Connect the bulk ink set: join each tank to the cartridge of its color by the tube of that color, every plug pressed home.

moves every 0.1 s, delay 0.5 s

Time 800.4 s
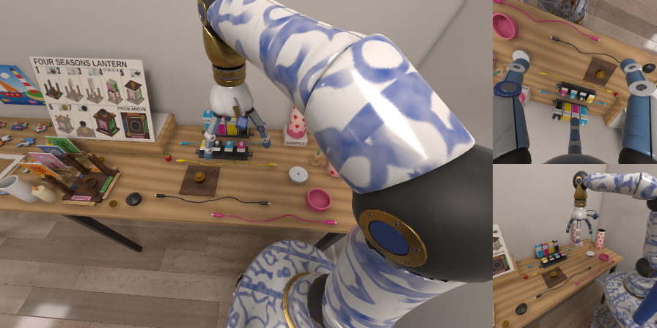C552 R490584334501600500404501527142t500418647i571541647m429541647e530533265

hold
B500502501
B499506502
B497511504
B496517507
B495523509
B493527511
B492531512
B491535514
B491539515
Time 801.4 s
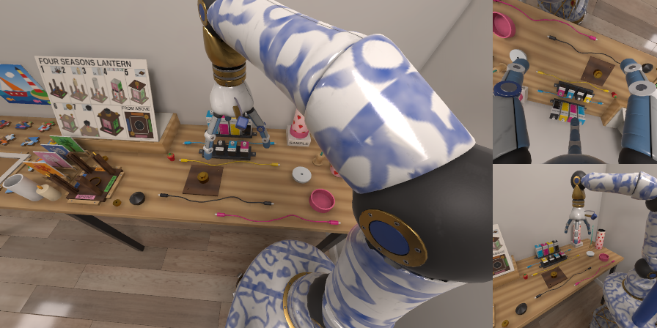C552 R490584334501600500404501527142t500418647i571541647m429541647e531533265

B490541516
B490542517
B490543517
B489543517
B489542517
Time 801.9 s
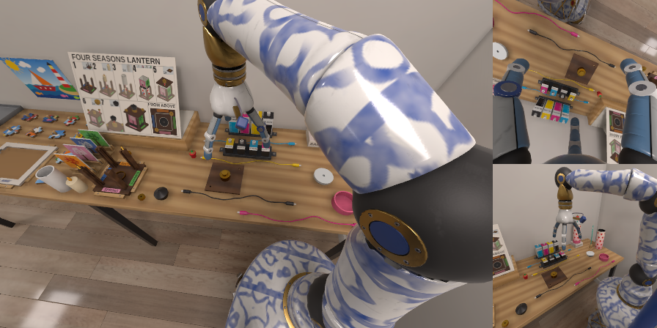C552 R490584334501600500404501527142t500418647i571541647m429541647e530533265

B490541517
B491539515
B492536514
B492532513
B493528511
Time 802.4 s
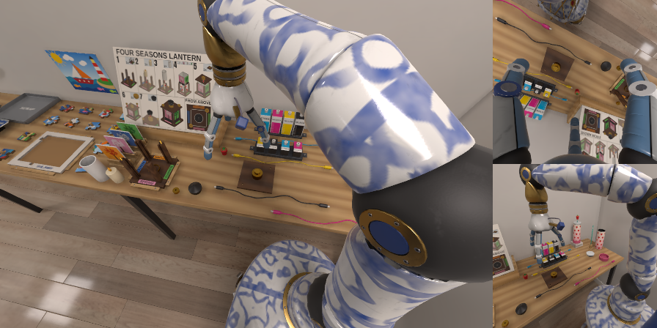C552 R490584334501600500404501527142t500418647i571541647m429541647e530533265

B494523509
B496518507
B497512505
B499507503
hold
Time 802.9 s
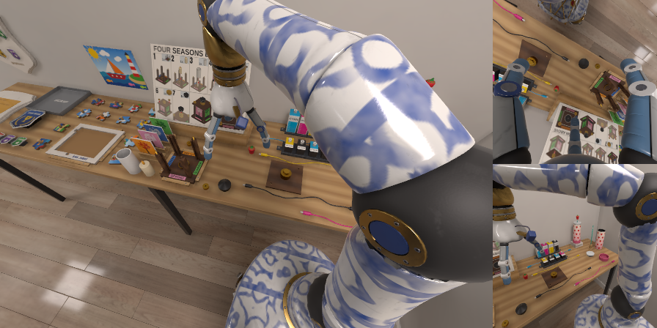C552 R490584334501600500404501527142t500418647i571541647m429541647e532533265

hold
hold
hold
hold
R508502503t500505500i496498500m504498500
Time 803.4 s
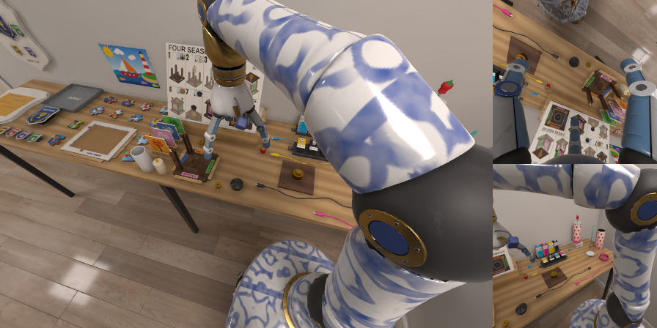C552 R490584334501600500404501527142t500418647i571541647m429541647e530533265

R518505506500499499500t500510500i491495500m509495500
R532509511500499498500t500511500i490494500m510494500
R544513515500499497500t500510500i491495500m509495500
R552515518500498496500t500507500i491495500m509495500
R556516519500498496500t500506500i491495500m509495500
R558517519500498496500t500505500i491495500m509495500
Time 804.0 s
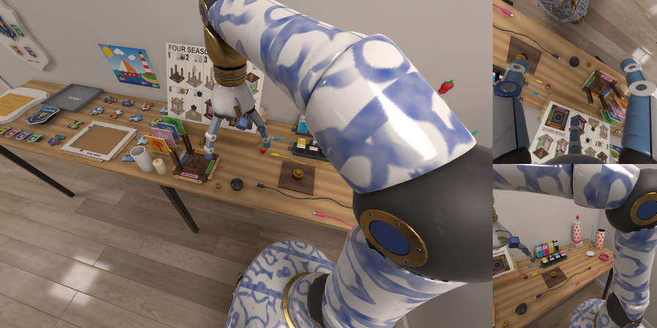C552 R492584335501600500404501527142t500421647i568539647m432539647e531533265

R557517520500498496500t500506500i491495500m509495500
R557517520500498496500t500507500i491494500m509494500
R557517520500498495500t500508500i491494500m509494500
R557517519500498495500t500508500i490494500m510494500
R557517520500499495500t500508500i490494500m510494500
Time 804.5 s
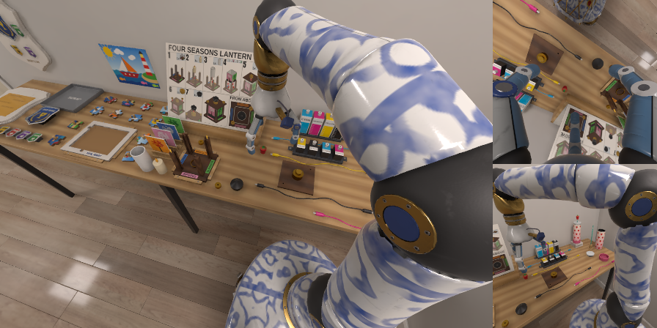C552 R518592344506600499403506524109t500435647i553531647m447531647e535533266

R558516521500499495500t500508500i489494500m511494500
R558517521500498496500t500508500i489494500m511494500
R557517520500498496500t500511500i489494500m511494500e505512529
R557517520500498495500t500512499i488494499m512494499e507514531
R557517520500498495500t500513499i488493499m512493499e512517532
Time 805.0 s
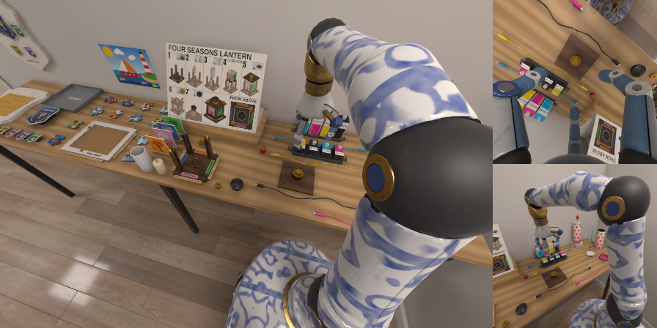C552 R550602355513599498403513520081t500446647i540523647m460523647e536535276

R558517521501498495500t500513500i489494500m511494500e516520532
R557517521500498495500t500512500i496497500m504497500
R555518522500498495500t500512500i496498500m504498500
R551522526500498495500t500507500i498499499m502499499
R545525530500498494500t500511495i483490491m517490491
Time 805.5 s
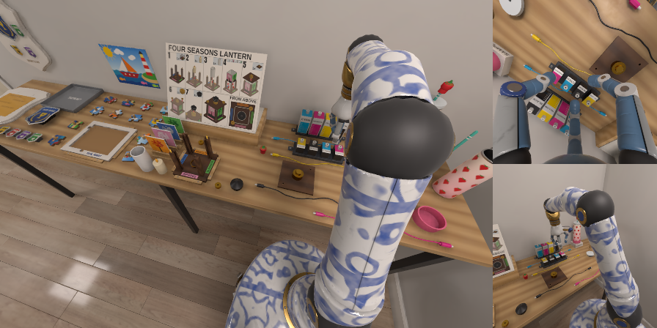C552 R582612365520598497403521516046t500462647i524514647m476514647e541543294

R537530534500499493500t500502500i499499500m501499500
R529534534500499493500t500504499i497498499m503498499
R519534527500499494500t500517492i483490488m517490488
R511531517500500496500t500499501i505503502m495503502
R504523509t500496503i508505504m492505504
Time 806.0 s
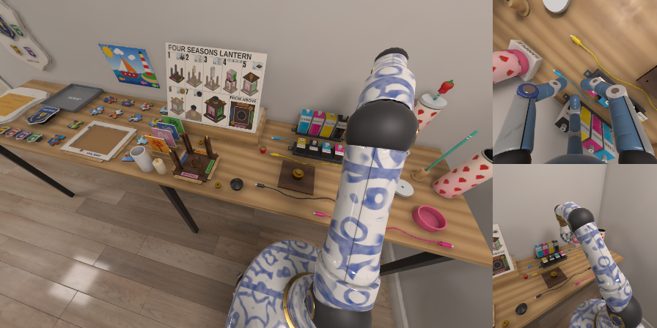C552 R610621376527596496405527513023t500478647i516509647m484509647e552555308

R501516504
R499507501
hold
hold
hold
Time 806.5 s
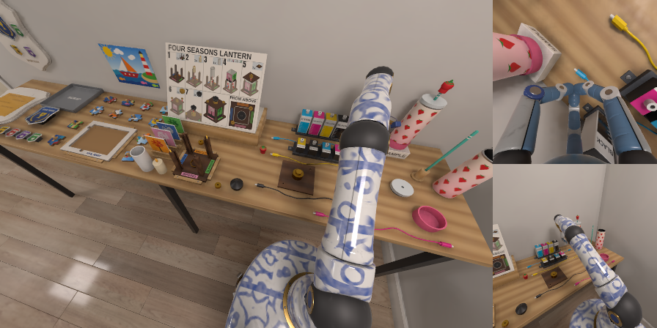C552 R625639390537593494408537511004t500487644i508504643m492504643e562578323

Rt500522492
Rt500538474
Rt500538464
Rt500526467
Rt500511480
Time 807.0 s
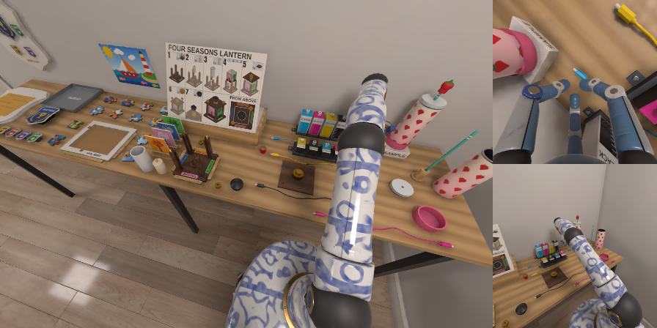C552 R625642391537593495408537511018t500483647i515508646m485508646e562578323

hold
Rt500501495
hold
hold
R499509499500496500500
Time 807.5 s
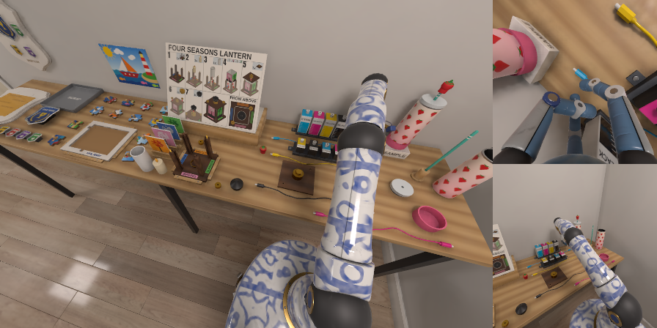C552 R625642391537593495408537511025t500528607i515508646m485508646e562578323

R498518498500492500500
R499523499500490499500
R500525499500491499500
R501520499501495500500
R501511499
R501505499
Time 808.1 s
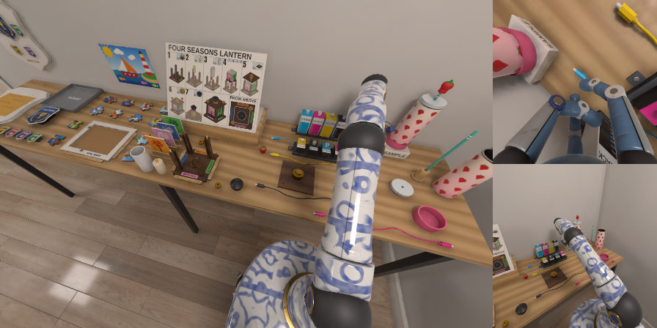C552 R625644391537593496408537509026t500529602i515508646m485508646e561577323

hold
hold
hold
R500500500
R500502500e497502502
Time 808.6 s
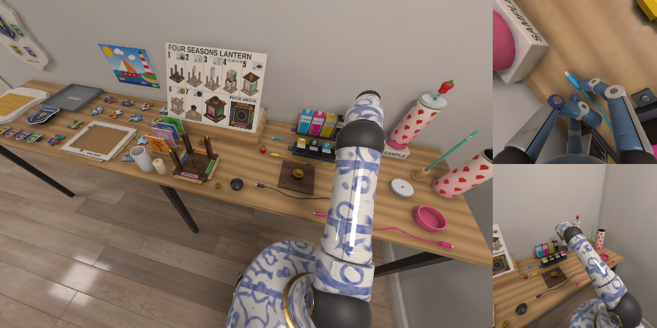C552 R625655390538593501407538498026t500529602i515508646m485508646e560576323

R500503500
R500503500
R500500500
Ri501502501m499501501
Ri502503502m499502501
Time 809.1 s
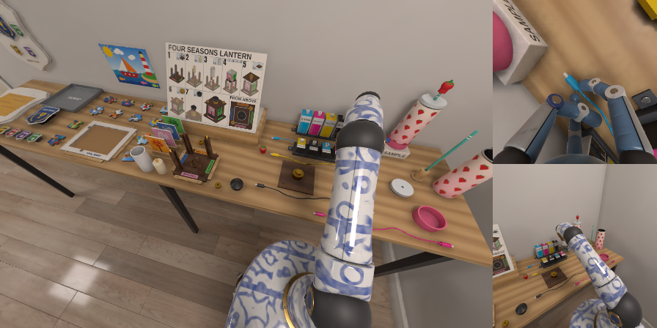C552 R625655390538593501407538498026t500529602i515508646m485508646e560576323

hold
R500500500i502503502
Rm499501501
R500501500
R500502500i503503501m499500500
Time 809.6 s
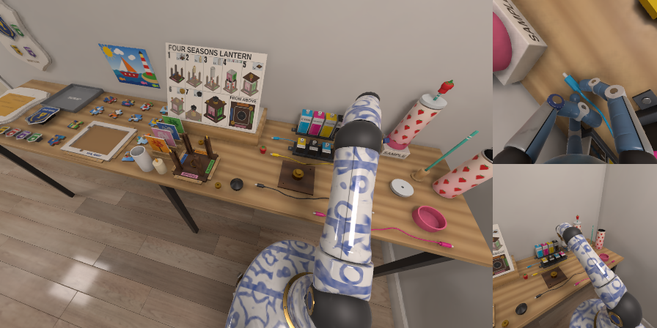C552 R625655390538593501407538498026t500529602i515508646m485508646e559576323

R500503500m499499500
Ri504503500m499499499
hold
hold
Ri503504502
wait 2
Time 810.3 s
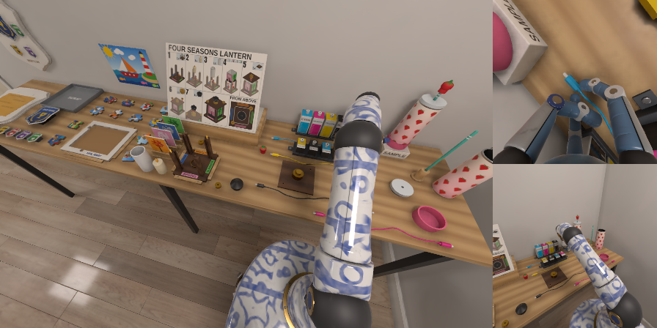C552 R625655390538593501407538498026t500529602i515508646m485508647e559576323

Ri500500501m519490491
Ri483490493m520489490
Ri479488488
Ri481490489m511494492
Rm519496487
Ri487497493m520498486
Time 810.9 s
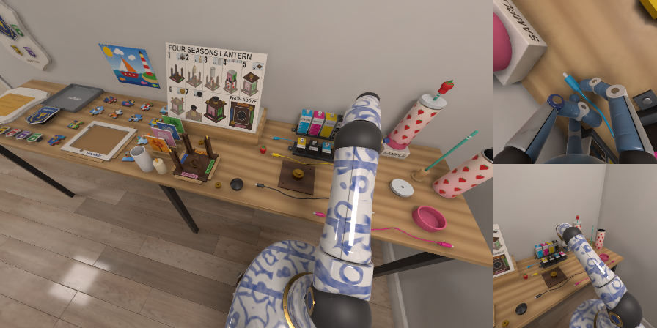C552 R625656390538593501407538498026t500529602i515508646m485508646e559577323

hold
Rm519499487
hold
hold
hold
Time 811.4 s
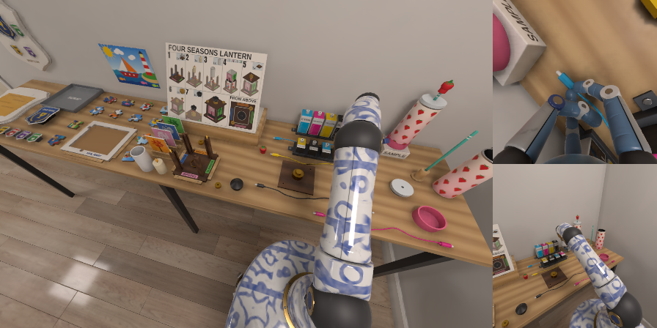C552 R625656390538593501407538498014t500529602i509500643m495496641e559577323

hold
Ri514508500m484509504
Ri514508498m481511504
Ri513507497m481510504
Ri506505502m489508504
Ri498502504m502503502
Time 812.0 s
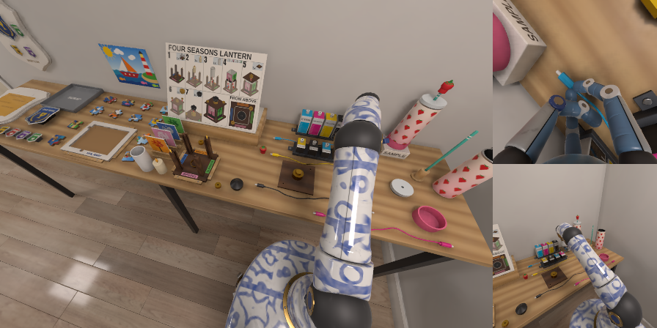C552 R625656390538593501407538498014t500529602i509500643m495496641e559577323

Ri494500505m507501502
Rm513502502
Ri493498502m516502501
Ri493499502m516503500
Ri493499501m510504499
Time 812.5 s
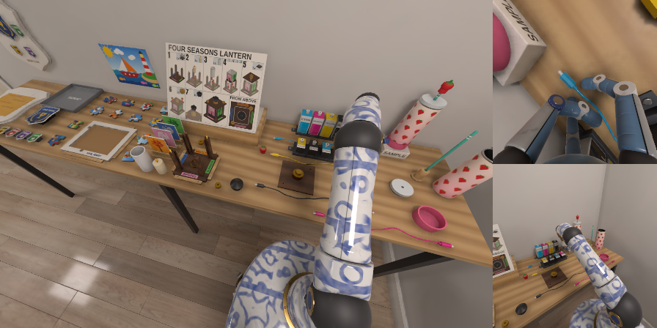C552 R625656390538593501407538498035t500529602i522508641m477507645e559577323

Rm499504499
Ri499502499m488503498
Ri503504499m483501499
Ri507506498m489500500
R500499500i511507498m494498501
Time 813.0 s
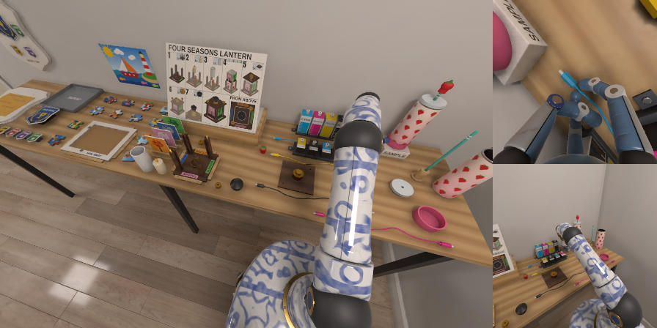C552 R625655390538593501407538498020t500529602i514507647m493507647e559576323

R500496500i513506499m498498502
R499492500i506502501m501499502
R498488500i497498502m504500501
R498488500i493496502m504501500
R499490500499500500500i493496501
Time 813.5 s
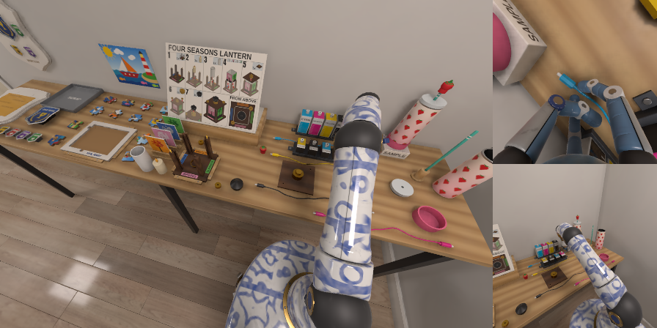C552 R625656390538593501407538498027t500529602i514509645m482508645e559577323

R500493500
hold
hold
hold
hold
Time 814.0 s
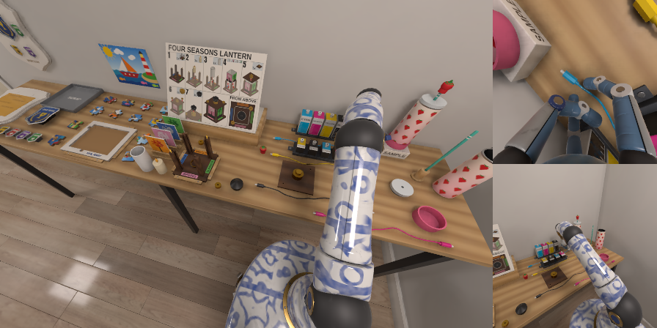C552 R624651390538593501407538498029t500529602i518510646m484508647e559575322

hold
R500500500501496495500
R500501499502492489500
R499502498503490484500
R500504498503489482500
R501508498501491487500
R502512499500496493500
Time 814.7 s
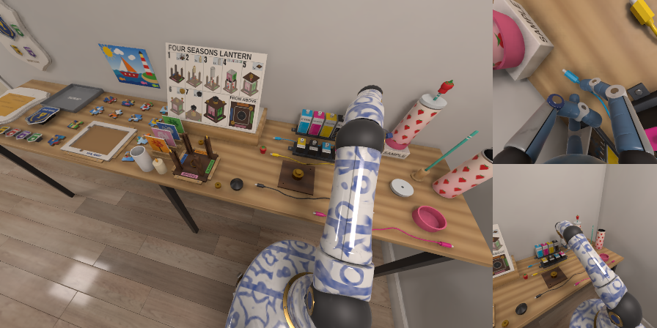C552 R624650390538593500407538498027t500529602i515509646m484508647e559575322

R503512500
R502509501
R502505500
Rm501501500
Ri500502501m501503500
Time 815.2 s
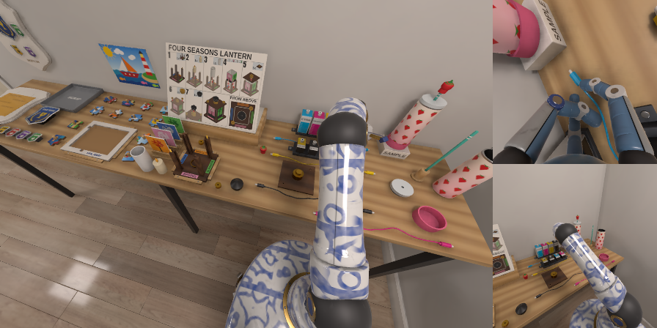C552 R625652390559580513422560484027t500529602i515509646m484508647e545570321

Ri500503502m501504500
Rm501505500
Ri500504503m500506501
R500502500i501505502m499505502
Ri502506502m498504502
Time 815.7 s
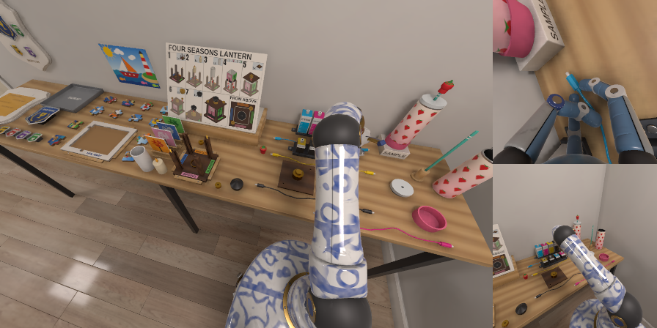C552 R626655390560579513423561484026t500529602i515508646m485507646e545571322

hold
hold
Ri499500499m500498500
Ri480488487m520487488
Ri480489487
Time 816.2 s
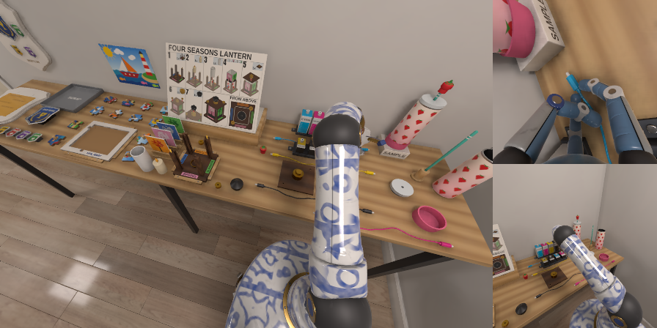C552 R626655390560579513423562484025t500529602i514508647m486510646e545571322

Ri484491490m516490490
Ri487498493m513497493
Ri487501494m512500494
hold
hold
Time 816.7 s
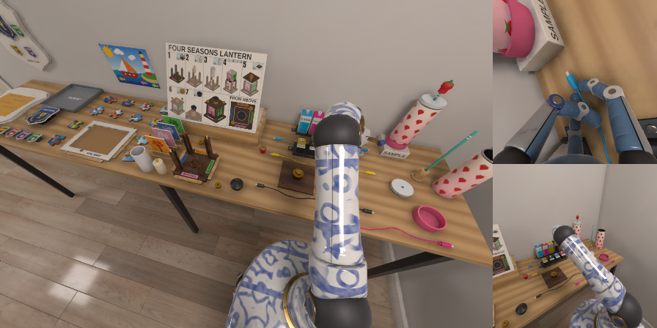C552 R626656390560579513423561484015t500529602i508503644m492504643e545572322

Ri487500493m512499493
hold
hold
R500496500
R499491500502501501500
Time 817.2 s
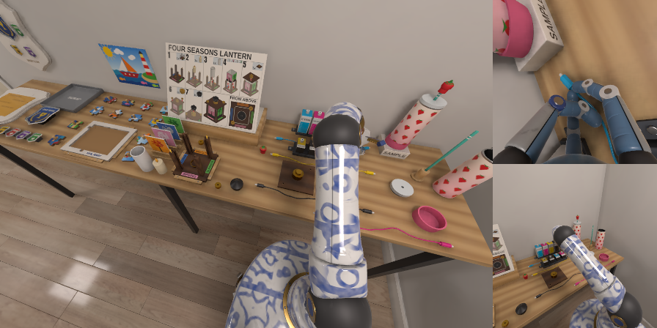C552 R626656390560579513423561484014t500529602i508500643m492500643e545572322

R497482499505503502500
R495473498509507504500
R491468497514511508500
R488468497518513510500
R486474497519515512500
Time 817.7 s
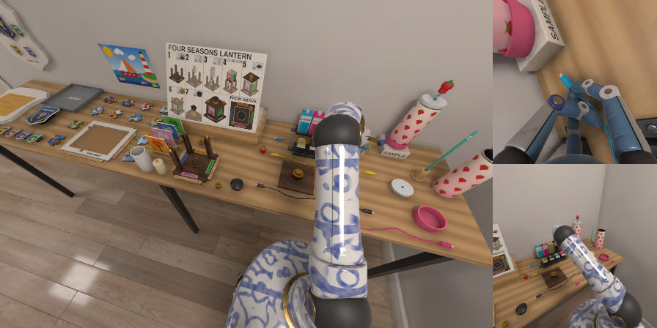C552 R626654390560579513422561485014t500529602i508500643m492501643e545570321

R485481497518516513500
R485486497518515513500
R484488497518515513500
R484489497517516514500e496486483
R484490497516516515500e498487484
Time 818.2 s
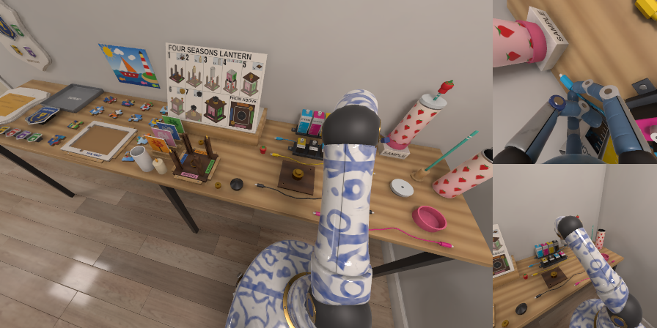C552 R621640389553582523415551513014t500529602i508500643m492501643e545560314

R484491496516515516500e501486482
R484492496516515516500
R484493497515515517500
R484493497514515518500
R485493496513515518500
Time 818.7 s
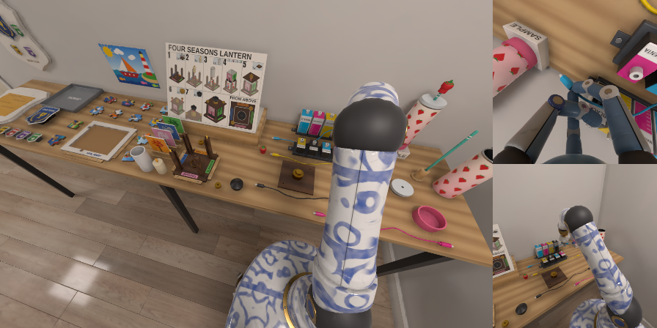C552 R612633388541584537416518552014t500529602i508500643m492501643e543550304

R483493496513515519500
R483494497513514519500
R483494496513514519500
R481493494512514520500
R478493492511514521500
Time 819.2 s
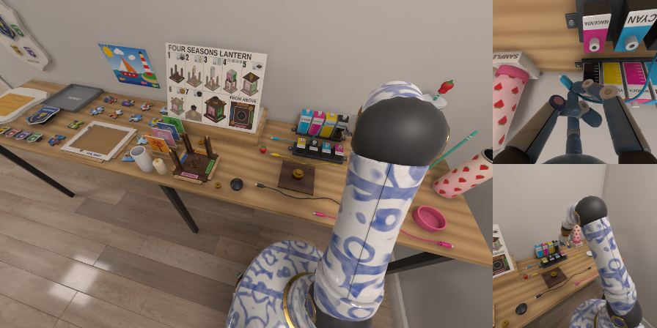C552 R602628386526581552440471575014t500529602i508500643m492501643e545542292

R477495490510512520500
R478497491509510519500
R484502497507508515500
R490508503504506510500
R496509505502503506500
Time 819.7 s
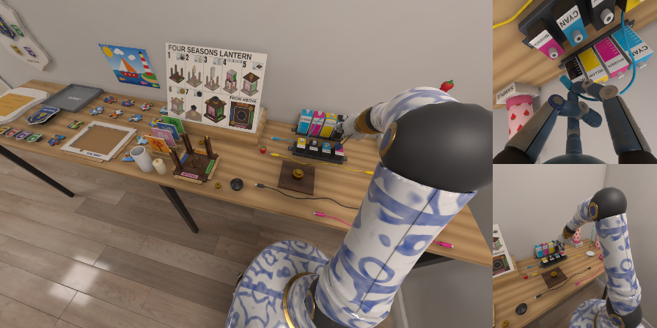C552 R590624384514574565480438575014t500529602i508500643m492501643e548537281

R500506505
R500503503
R500501501
hold
hold
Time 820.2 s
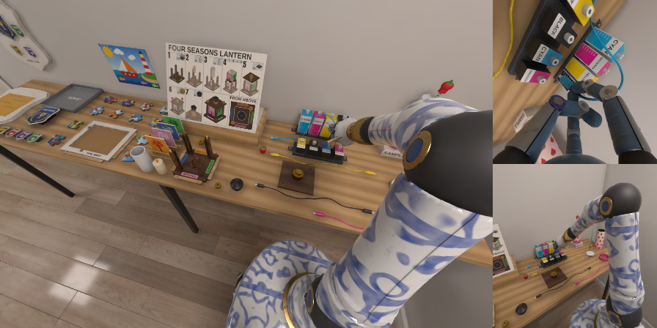C552 R583626383507569572506428569014t500529602i508500643m492501643e550536277

hold
hold
hold
hold
hold
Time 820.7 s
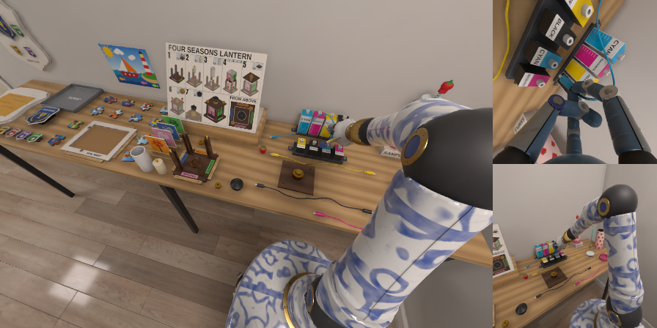C552 R583627384506569572507428569014t500529602i508500643m492501643e550537279

hold
hold
hold
R499504500501500502500
R499508501501500503500
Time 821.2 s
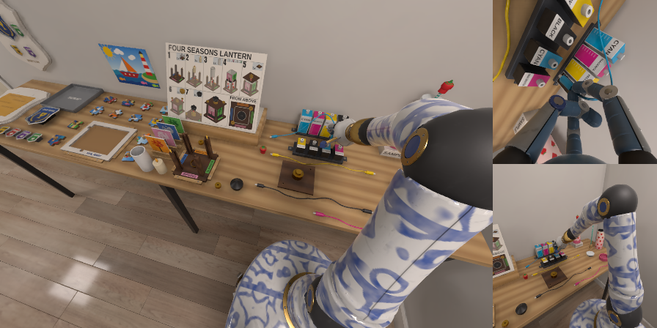C552 R583627384506569572506428569014t500529602i508500643m492501643e550537279

R498511501502500503500
R498512501502500503500
R501510502501500502500
R502507503501500501500
R501505502
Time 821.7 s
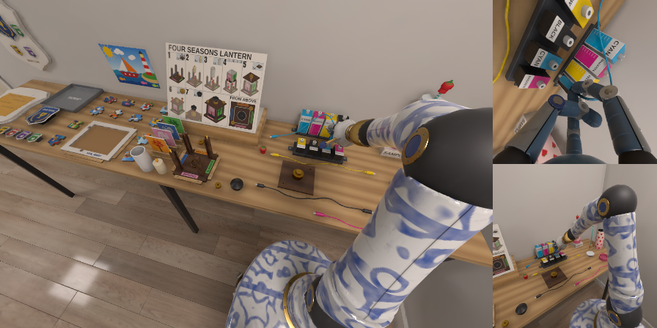C552 R582629384504569572508427568014t500529602i508500643m492501643e551537279

R501504500
R500504499
R500506498
R499507498
R499507498
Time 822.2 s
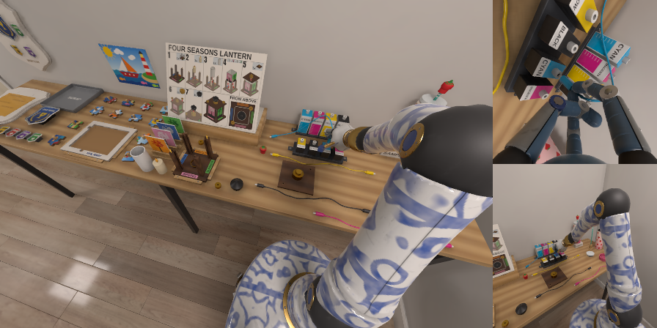C552 R582634385502567574511426567014t500529602i508500643m492501643e553539283

R500506499
hold
hold
hold
hold
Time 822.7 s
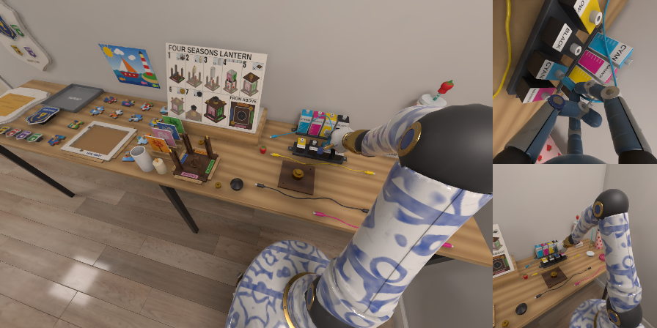C552 R582635385502567574511426566015t500529602i508504643m492505643e553539284

R500506499
R500508498
R500510498
R500513498i487492492
R500514498m513491492
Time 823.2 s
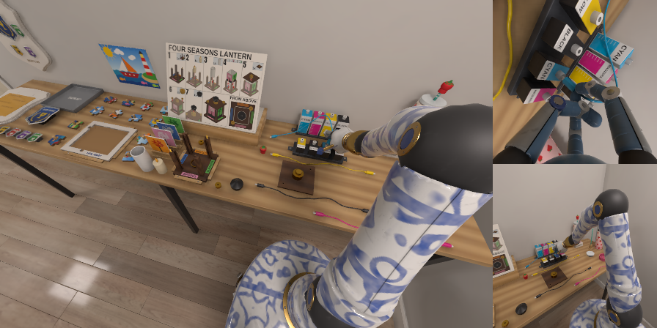C552 R582636384502567575511426566016t500529602i508505643m492506643e554539284

R499514498i487491492m513490492
R499513499
hold
hold
hold
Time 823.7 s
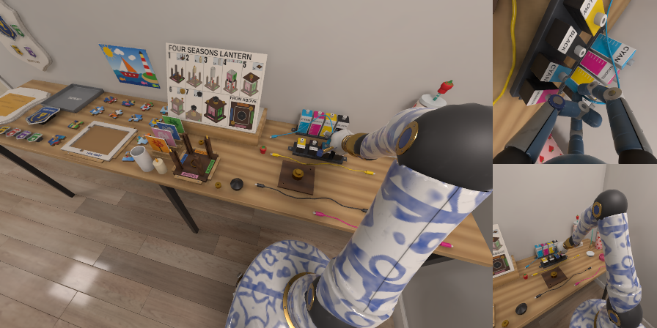C552 R582637384502566575511425565020t500529602i508510644m491510644e554539285

hold
R498511499
R498512498
R498512499
R499514499
hold
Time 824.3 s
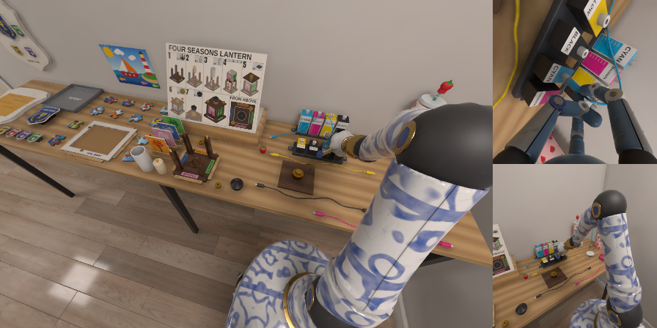C552 R582638383502566575511425565024t500529602i508513644m491513644e554540285

hold
hold
hold
hold
R500509502
